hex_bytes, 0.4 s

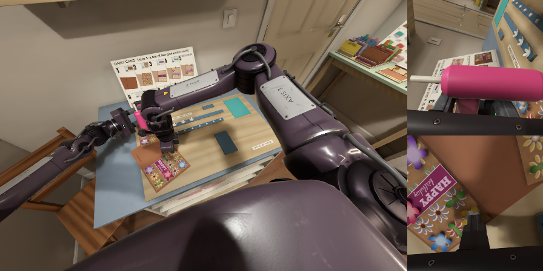R -145 562 304, 0 100 0, -10 0 99, 0. L -274 457 447, 69 11 71, 5 98 -20, 48. Base. Head -23 55. Camera 599, 0 82 57, 100 0 0

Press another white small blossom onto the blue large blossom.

64FB5E72C7FC80281AAE88077FD802800800800928800800800800800
